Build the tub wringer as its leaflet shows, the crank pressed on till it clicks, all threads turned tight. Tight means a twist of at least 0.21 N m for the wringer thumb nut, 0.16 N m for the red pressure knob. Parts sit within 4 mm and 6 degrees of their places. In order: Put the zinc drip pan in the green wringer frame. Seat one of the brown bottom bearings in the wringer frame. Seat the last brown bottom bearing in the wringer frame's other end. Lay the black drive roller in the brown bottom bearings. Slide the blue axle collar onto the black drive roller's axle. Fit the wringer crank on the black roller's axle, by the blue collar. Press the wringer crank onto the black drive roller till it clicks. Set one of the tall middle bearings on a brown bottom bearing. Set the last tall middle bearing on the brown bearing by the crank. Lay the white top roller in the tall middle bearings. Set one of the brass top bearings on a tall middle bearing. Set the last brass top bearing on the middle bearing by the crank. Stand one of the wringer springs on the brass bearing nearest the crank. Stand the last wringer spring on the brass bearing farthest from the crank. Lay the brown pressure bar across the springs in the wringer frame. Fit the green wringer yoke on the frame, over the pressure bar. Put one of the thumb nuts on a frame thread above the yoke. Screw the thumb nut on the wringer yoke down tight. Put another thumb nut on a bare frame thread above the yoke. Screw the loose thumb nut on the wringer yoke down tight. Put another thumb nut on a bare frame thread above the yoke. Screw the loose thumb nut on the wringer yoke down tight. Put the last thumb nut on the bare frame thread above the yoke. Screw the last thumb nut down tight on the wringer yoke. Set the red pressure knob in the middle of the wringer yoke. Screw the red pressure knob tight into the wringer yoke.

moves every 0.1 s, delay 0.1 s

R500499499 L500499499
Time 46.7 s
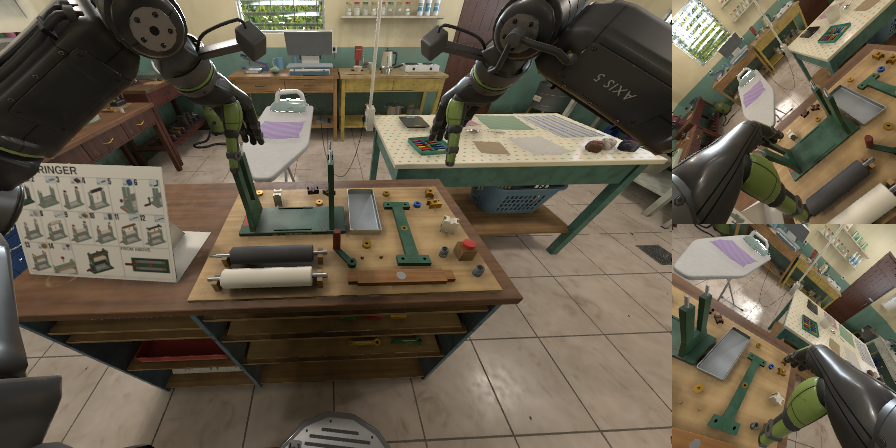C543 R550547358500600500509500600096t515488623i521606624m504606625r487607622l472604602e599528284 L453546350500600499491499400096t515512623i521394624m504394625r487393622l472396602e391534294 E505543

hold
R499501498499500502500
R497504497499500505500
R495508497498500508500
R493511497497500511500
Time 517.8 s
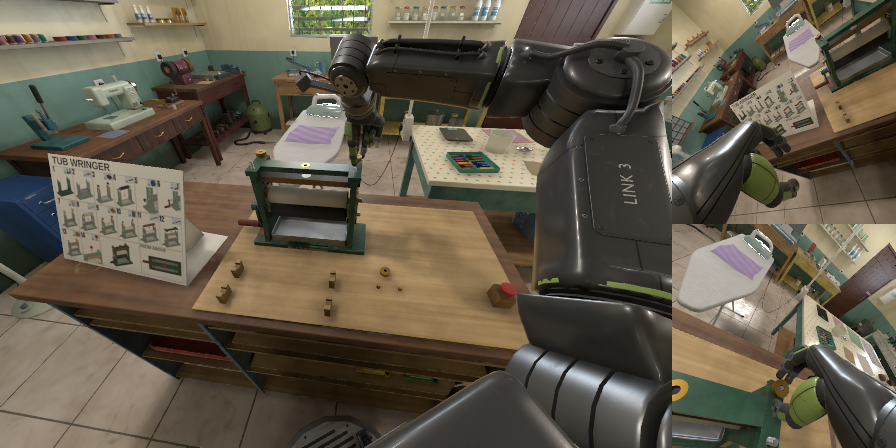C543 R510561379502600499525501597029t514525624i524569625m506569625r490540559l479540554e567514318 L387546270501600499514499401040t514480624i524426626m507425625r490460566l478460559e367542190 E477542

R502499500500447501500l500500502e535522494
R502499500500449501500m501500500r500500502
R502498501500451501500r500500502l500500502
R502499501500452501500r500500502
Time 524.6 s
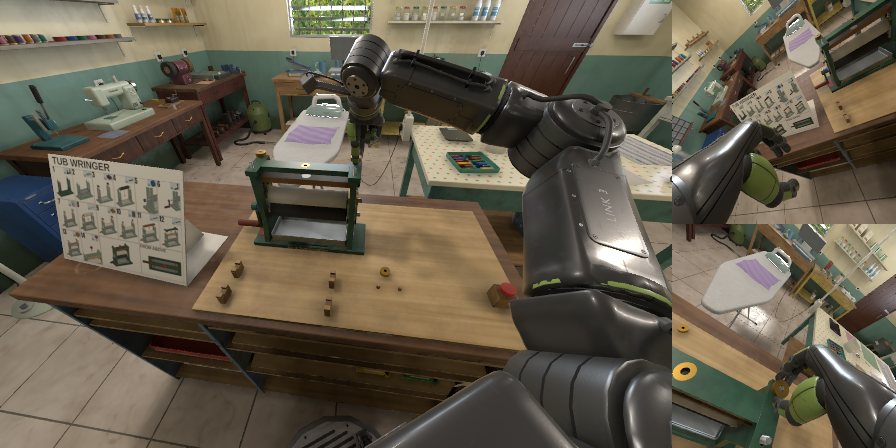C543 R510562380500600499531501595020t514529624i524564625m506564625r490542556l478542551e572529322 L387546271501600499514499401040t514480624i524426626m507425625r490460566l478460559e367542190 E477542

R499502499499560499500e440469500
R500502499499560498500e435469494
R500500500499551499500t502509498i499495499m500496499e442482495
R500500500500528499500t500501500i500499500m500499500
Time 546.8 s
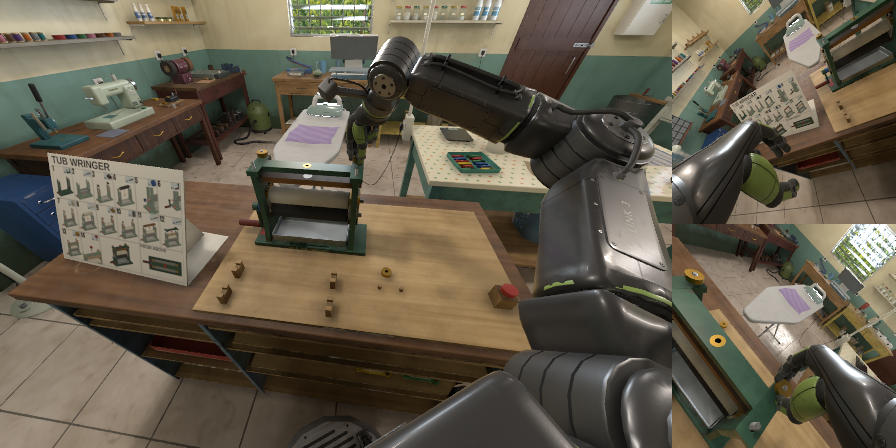C543 R510562378500600500480500598017t511533623i524561625m509569627r491541557l479541552e582532319 L388546270501600499514499401040t514480624i524426626m507425625r490460566l478460559e368542189 E477542

R505499497499504500500
R505500496499514500500
R505500496499523500500t512521492m498474489r500502499
R505500497499519499500t511522492i497488496m498472488
Rt501516493m497472487
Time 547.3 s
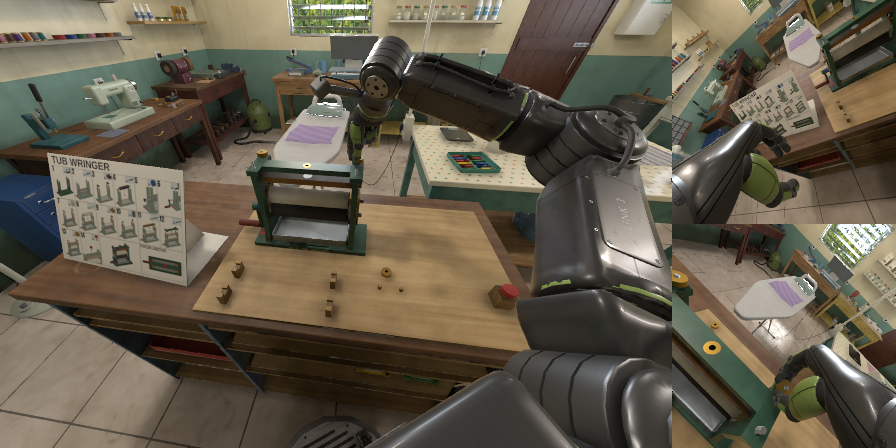C543 R509562377500600500496500600012t520538622i524560624m508570627r490542556l478542551e579531320 L388546270501600499514499401040t514480624i524426626m507425625r490460566l478460559e368542189 E477542

Rt494512495m497479492
Rt493505497i499495497m501481492
R508499494t493503499i499495498
R502500498t492501500i499495498m502483493
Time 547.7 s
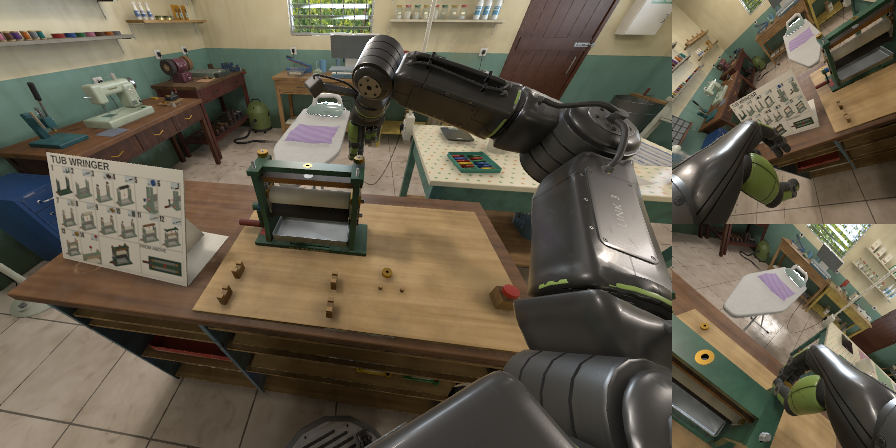C543 R509562377500600500503500600000t526551617i523557624m503567627r490543556l478542551e578530320 L388546270501600499514499401040t514480624i524426626m507425625r490460566l478460559e369542188 E477542

R496500501t494498501i499495498
R496501501t492492503i500500499m501488495r500499502l500499501
R497501500t491481506i501508501m502498498r500499504l501498505
Rt490473507i501514502m501506499r500497507
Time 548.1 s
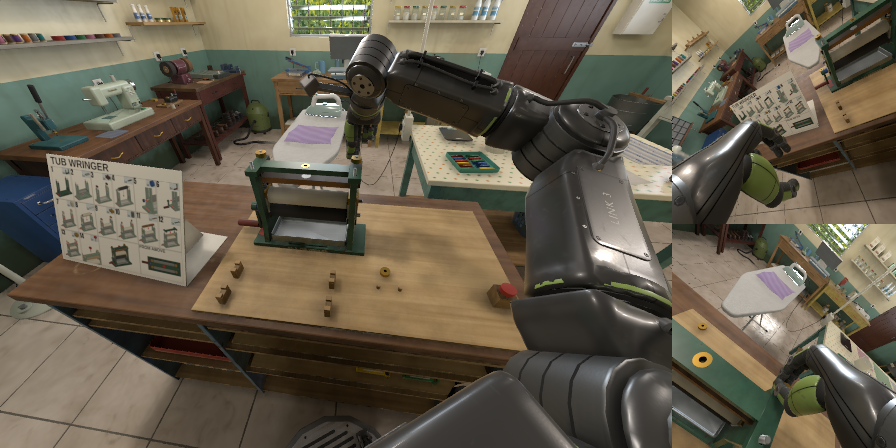C543 R507562379500600499504501600000t525550617i523558624m504566626r490543556l478542551e574530322 L388546270501600499514499401040t514480624i524426626m507425625r490460566l478460559e367542189 E477542

Rt490471507m501507500r500498507l501499506
Rt491473504i500507501m501507500r500499505l500499504
Rt498491501m501502500r500500502
Rt500499500i500501500r500500502
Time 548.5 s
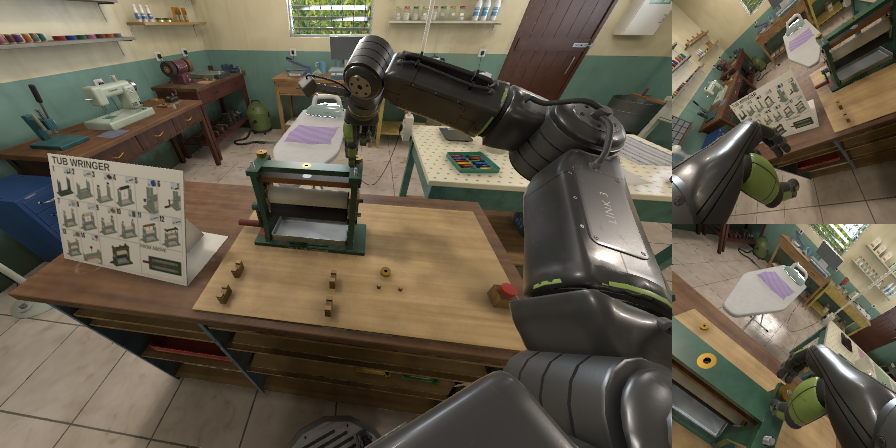C543 R507562379501600499504501600036t515521625i524571625m506572626r490540564l479539558e574530322 L387546270501600499514499401040t514480624i524426626m507425625r490460566l478460559e368542190 E477542

R502500500500497500500t501505500i500499500m500499500r500500501l500500501
R506499500500478500500t501504500i500499500m500499500
R512498500500460500500e531513489
R513498500501466501500e524510491
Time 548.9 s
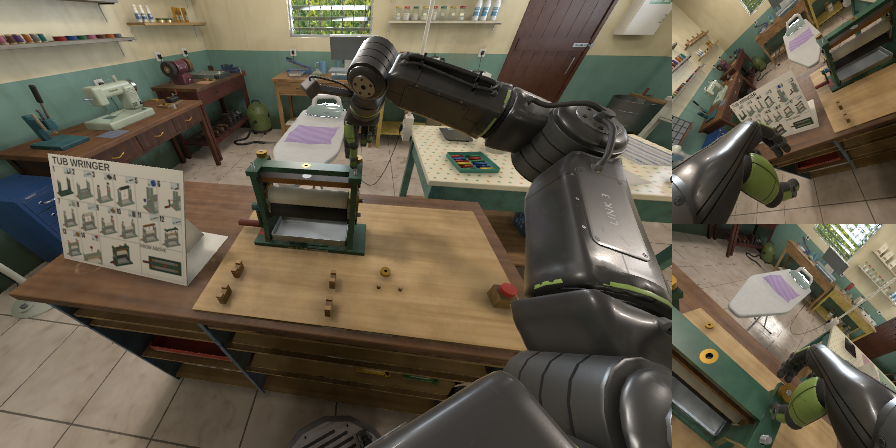C543 R507562379501600498491502600035t515521625i523571626m506572625r490540566l478539560e577531322 L387546271501600499514499401040t514480624i524426626m507425625r490460566l478460559e368542190 E477542

R507498500
hold
hold
hold
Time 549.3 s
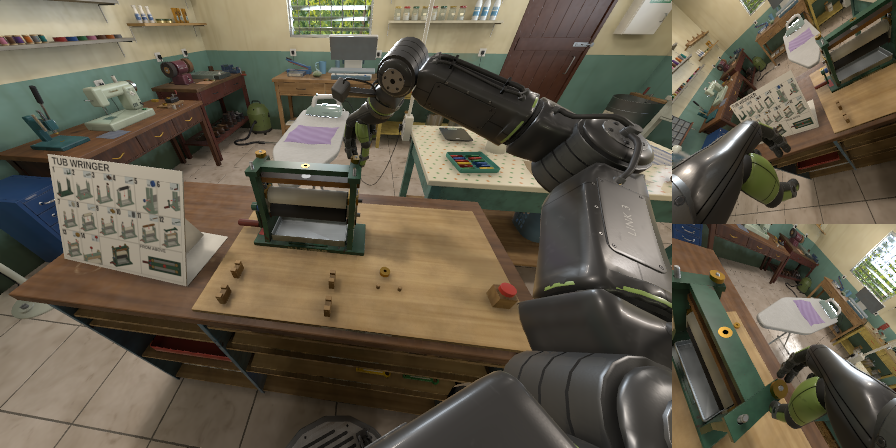C543 R510562380500600499462501592034t515522625i523571626m506572625r490540566l478539560e582534319 L387546270501600499514499401040t514480624i524426626m507425625r490460566l478460559e367542190 E477542

hold
Rt500510500i500490500m500490500
R502499498t501505499i500497499m500498499
R502499496500502500500t501517495i499491497m499492497r500500498l501501498
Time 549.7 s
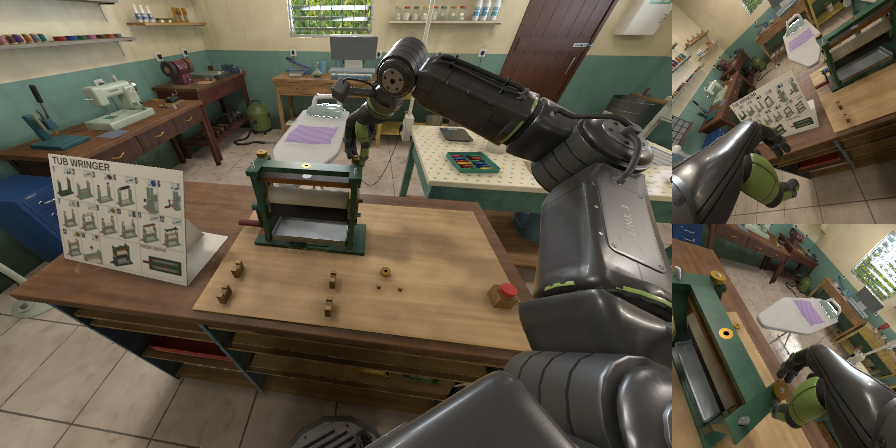C543 R510562380501600499462501592030t515524625i524569626m506570626r490540566l478539560e583534319 L387546271501600499514499401040t514480624i524426626m507425625r490460566l478460559e367542190 E477542

R503499494500508500500t500500499i500499500m500495500r500500501l501500500
R502499493500522500500t500499500i500500501m500500501
R501499493500533500500t501511497i499491498m500494498r500500499l500500499
R500499494500525500500t503526490i498484494m499487493r500500497l500500497
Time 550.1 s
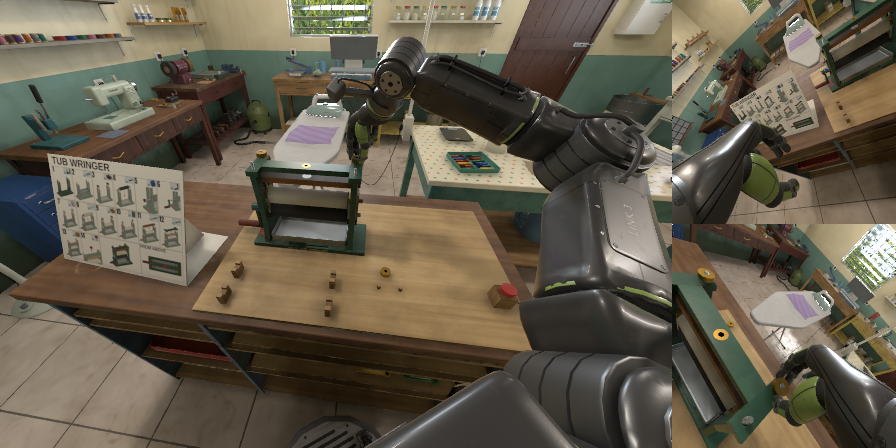C543 R511562378500600499477501597023t515530623i524569626m506567626r490540566l479539559e582533319 L387546270501600499514499401040t514480624i524426626m507425625r490460566l478460559e367542190 E477542

Rt504532486i497480493m499481491
R502499496499502499500t505528487r500500497l501500497
Rt506529487i496480494m500480492r500500497
Rt506528487r500500497l501501498
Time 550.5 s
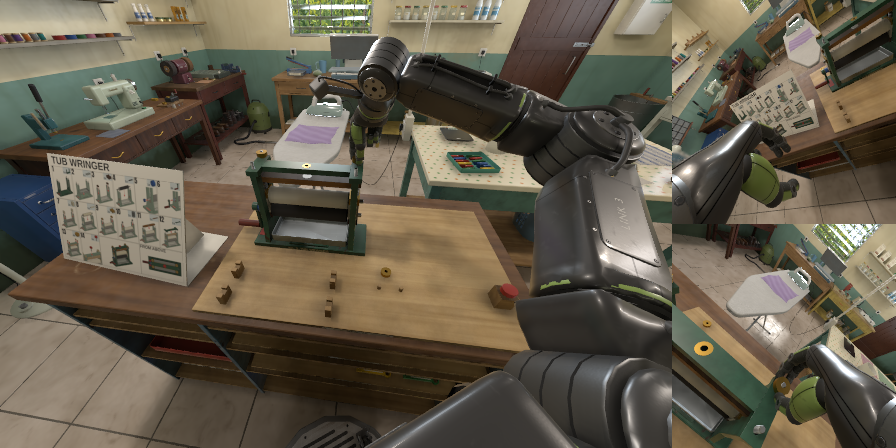C543 R510562377500600500498500600018t514535622i525568625m506568625r490540563l479539556e579531320 L388546270501600499514499401040t514480624i524426626m507425625r490460566l478460559e368542189 E477542

R502499496500503500500i496479493r500500497l500500498
R500499496500514500500l500500498
R499499496499524500500r500501497l500500498e480489505
R500499496499519500500
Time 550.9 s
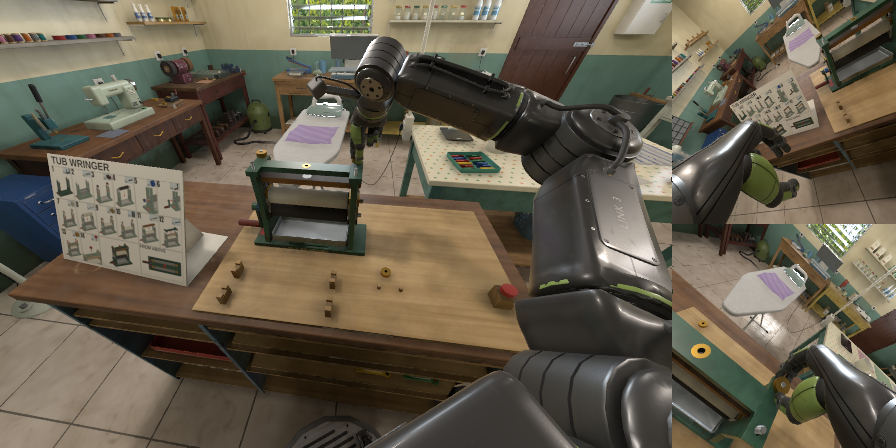C543 R510562377500600500507500600018t513535622i525568626m507569626r490540559l479539553e577531320 L388546270501600499514499401040t514480624i524426626m507425625r490460566l478460559e368542189 E477542

Rt508528487m498477490l500501499
Ri497481493r499501499l500501499
hold
R503499495499502499500
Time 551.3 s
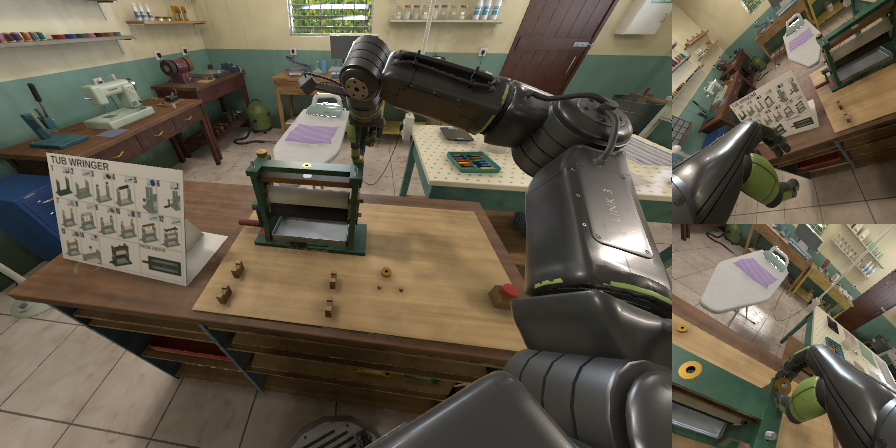C543 R510562377500600500522500597017t514536622i524566625m506570626r490541557l479540552e574528321 L388546270501600499514499401040t514480624i524426626m507425625r490460566l478460559e368542189 E477542

R504499494499511499500r500501499l500501499
R504499493499520500500
R504499492499516500500
Rt507525488m499474489r500501499
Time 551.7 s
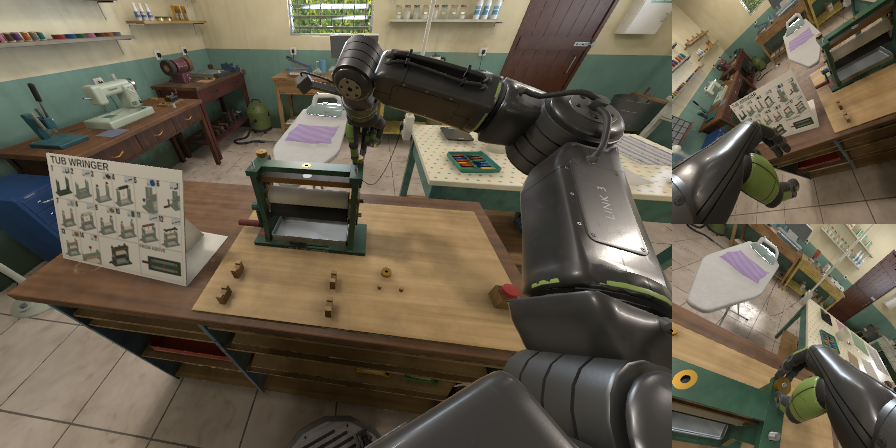C543 R509562377500600500535500594016t514537622i526566625m507571626r490542556l478541551e571527321 L388546270501600499514499401040t514480624i524426626m507425625r490460566l478460559e368542188 E477542

Rt506526487i496482494m499477491
hold
R505499494
R504499500
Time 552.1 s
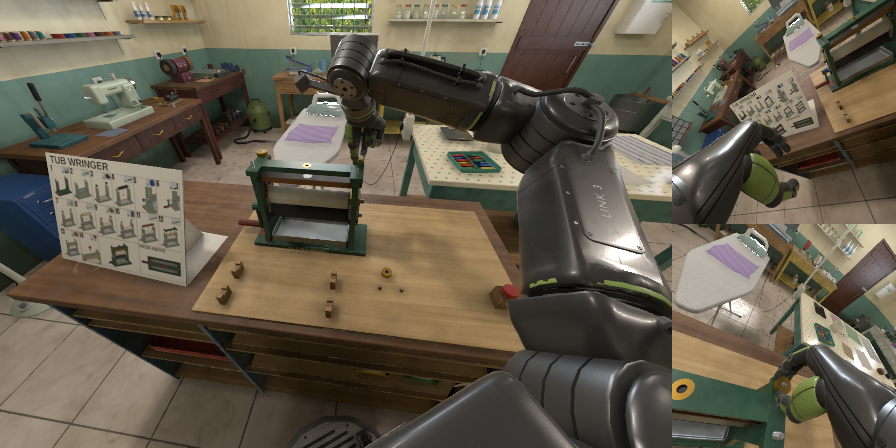C543 R510562376500600500540500592016t514538622i526566625m508573626r490543556l478542551e570527321 L388546269501600499514499401040t514480624i524426626m507425625r490460566l478460559e368542188 E477542

R504499506t504520492i496486496m498482494
Rt502508498i499496499m499494499
R505499504t501501499i501503500m501503500
Rt501500499i501506500m501505500
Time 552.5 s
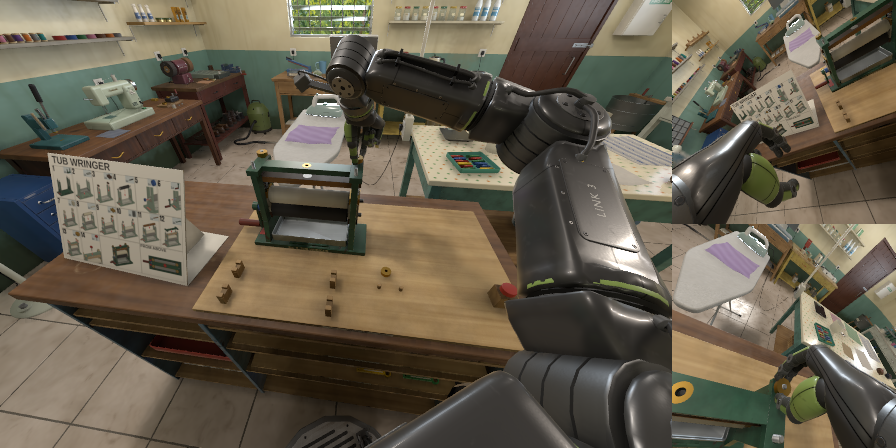C543 R509562379500600499540501592017t512535623i526564625m508571626r490543556l478542551e568527324 L388546270501600499514499401040t514480624i524426626m507425625r490460566l478460559e368542190 E477542

Rt501499499i501507500m501507500
Rt501493500i499505500m499503500r500498504l500499504
Rt501492501i498502500m498497499r500499503l500499503
Rt502491501m498495499r500498507l501498506
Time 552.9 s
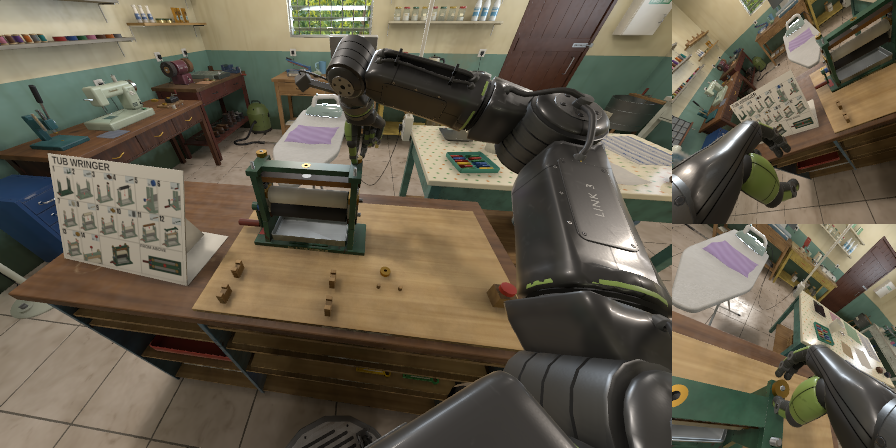C543 R510562379500600499541501591030t514529623i527571625m508577626r490542556l478541551e568527324 L387546271501600499514499401040t514480624i524426626m507425625r490460566l478460559e367542190 E477542

Rt501495501i498500500r500499504l500500503
Rt500499501l500500503
Rr500500502l500500502
R501499499t500501500r500500502
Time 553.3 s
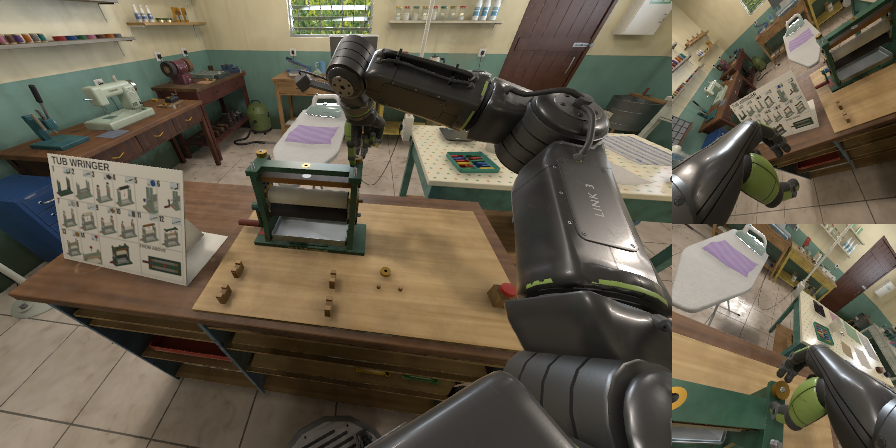C543 R510562379501600499541501591036t515521624i524572625m506572625r490540562l478540557e568527324 L387546270501600499514499401040t514480624i524426626m507425625r490460566l478460559e367542190 E477542

Rr500500502
R501498499t500497500i500503500m500502500r500500502l500500501
R501491499
R501483499i500502500m500502500
R501479499
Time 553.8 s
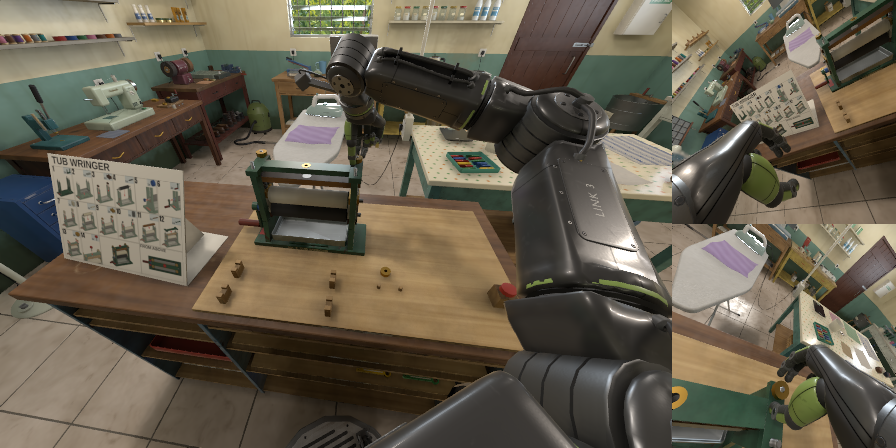C543 R510561379501600499541501591038t515520624i524574625m506573625r490540565l478540559e567527323 L387546270501600499514499401040t514480624i524426626m507425625r490460566l478460559e367542190 E477542

R501480499l501499501
R501487499
hold
hold
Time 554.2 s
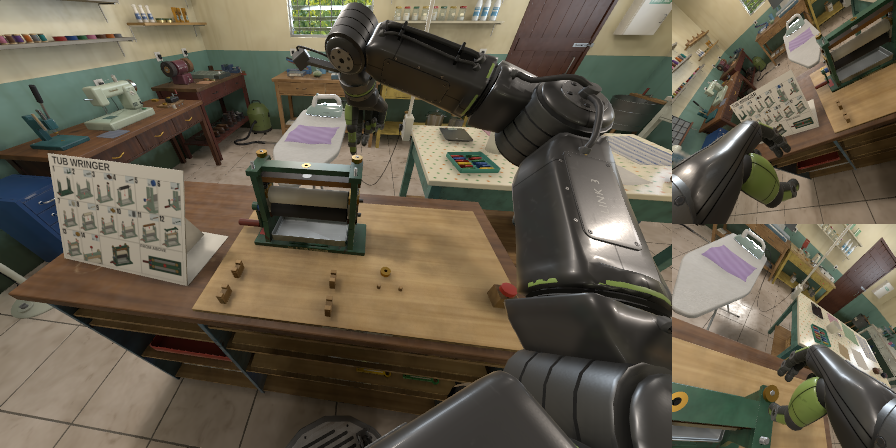C543 R510553379501600499541501591040t515519625i524574625m506574625r490540566l479539560e566524323 L387546270501600499514499401040t514480624i524426626m507425625r490460566l478460559e367542190 E477542

hold
Ri500502501
R501499499t500493501i498509502m499490495
Rt500482501i495520501m498478480
Rt500473499i495522499m499472461
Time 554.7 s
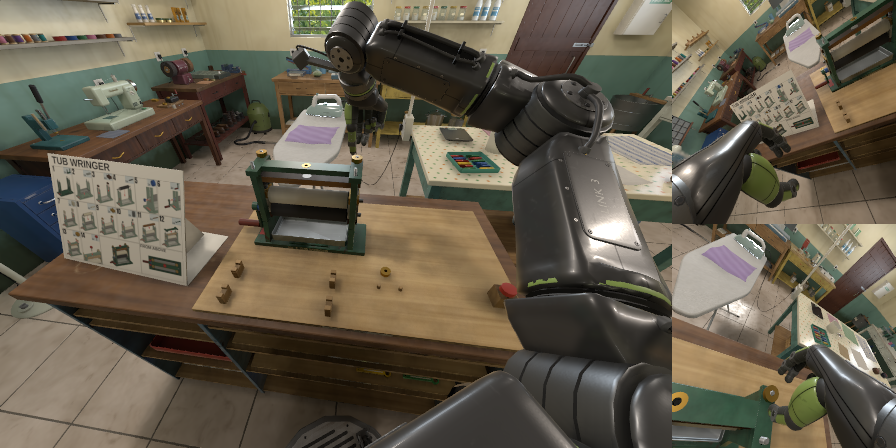C543 R510553379501600499541501591044t515515625i523581627m506568622r490540566l479539560e566524323 L387546270501600499514499401040t514480624i524426626m507425625r490460566l478460559e367542190 E477542

Rt500476497i494521496m501481457
Rm501493473
Ri497506498m501499489
Rt501498500m500500496
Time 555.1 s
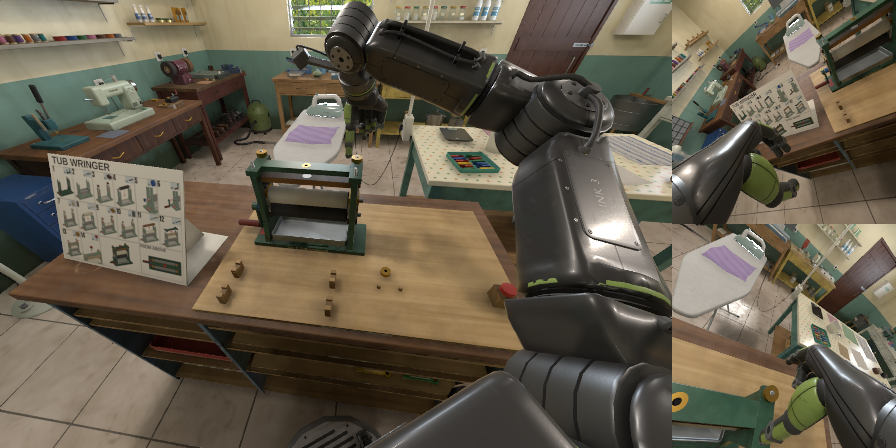C543 R510553379501600499541501591070t514489623i516605624m506544577r490540566l479539560e566524323 L387546270501600499514499401040t514480624i524426626m507425625r490460566l478460559e367542190 E477542

hold
hold
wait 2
B501502500
B503508498
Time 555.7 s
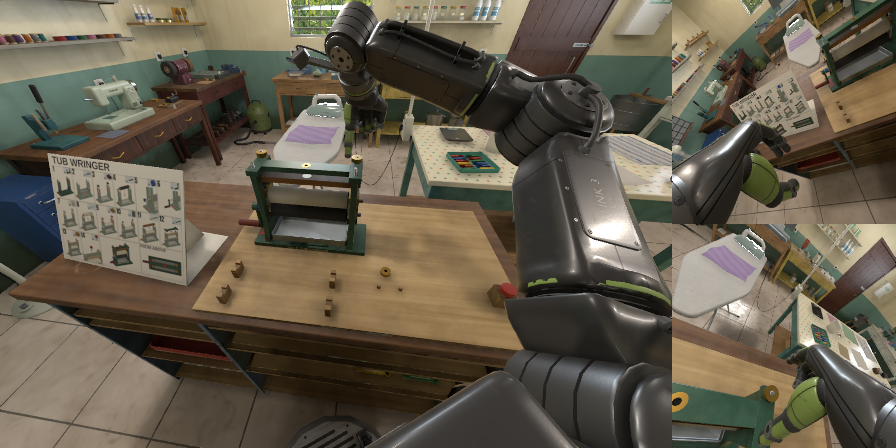C543 R510553379501600499541501591072t515488623i515606623m506544574r490540566l479539560e566524323 L387546270501600499514499401040t514480624i524426626m507425625r490460566l478460559e367542190 E477542

B507516494
B510524491
B513531489
B516538486
